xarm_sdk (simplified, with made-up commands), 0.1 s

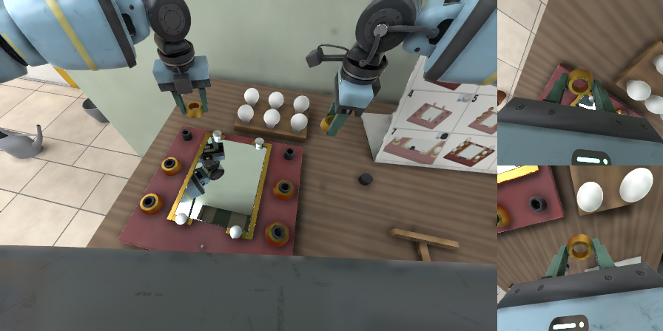R 532 -185 902, 0 0 -100, 98 -18 0, 46. L 588 160 887, 1 0 -100, 19 -98 0, 47. Base. Camera 204 3 1228, 52 2 -85, 4 -100 0
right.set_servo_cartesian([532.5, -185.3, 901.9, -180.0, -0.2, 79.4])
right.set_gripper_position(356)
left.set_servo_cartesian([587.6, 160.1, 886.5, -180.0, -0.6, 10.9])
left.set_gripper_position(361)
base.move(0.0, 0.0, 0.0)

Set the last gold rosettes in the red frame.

right.set_servo_cartesian([505.4, -135.7, 914.8, -179.8, -0.1, 79.4])
right.set_gripper_position(279)
left.set_servo_cartesian([551.8, 176.1, 891.9, -179.8, 0.0, 30.3])
left.set_gripper_position(285)
base.move(0.0, -0.1, 0.0)
